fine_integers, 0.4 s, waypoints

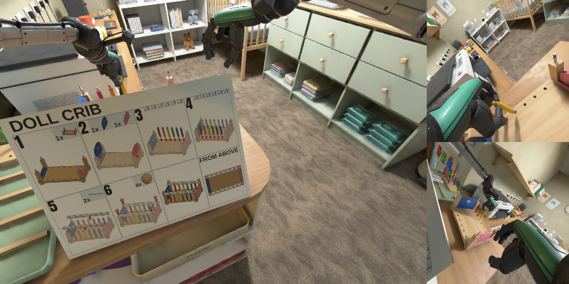R 653 107 259, 10 28 -96, 34 89 29, 34, tips 15 22 124, 24 71 125, 6 71 125, -10 40 66, -21 39 60. L 716 465 129, 2 1 -100, -91 -42 -2, 3, tips 18 -34 106, 19 -57 108, 7 -45 62, -10 -43 56, -22 -41 51. Base. Head 11 34. Camera 170 18 458, 69 16 -71, 19 -98 -4
65303,10714,25908,5492,30126,4524,3368,1485,2221,12425,2367,7084,12511,610,7095,12485,-971,4024,6569,-2138,3928,5963,71564,46461,12866,-26314,16792,-159,268,1769,-3368,10615,1934,-5742,10820,655,-4530,6245,-978,-4287,5598,-2173,-4130,5075,0,0,0,1992,5994

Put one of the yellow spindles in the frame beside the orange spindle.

65272,10808,25935,5340,30092,4373,3355,1501,2227,12427,2365,7058,12511,607,7100,12482,-973,3960,6567,-2092,3906,5964,71643,46559,12355,-26268,16756,-636,0,1771,-3760,10408,2033,-5057,10417,658,-4492,6283,-988,-4324,5596,-2079,-3985,5196,-14,0,-9,1986,5991
